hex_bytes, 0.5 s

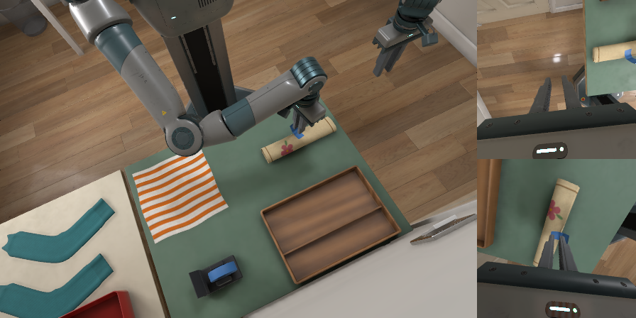R 103 845 450, 0 100 0, -58 0 81, 12. L 352 744 578, 0 100 0, -91 0 -41, 26. Base. Camera 1702, -10 92 38, 99 11 0

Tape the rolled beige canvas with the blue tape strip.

8008459BA81380B802D1C800800800800800800CC0800800800
